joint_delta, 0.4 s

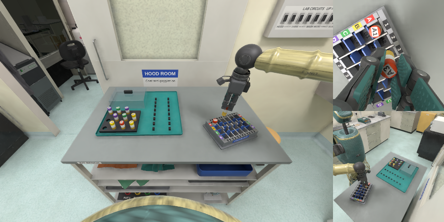R joints 119 49 70 113 109 86 -16, 670 -194 159, 0 0 -100, 97 -25 0, 19. Torso joints 558. Head 11 42. Camera 133 14 554, 73 14 -66, 19 -98 0

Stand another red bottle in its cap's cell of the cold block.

R496509492500489497490496 E500500
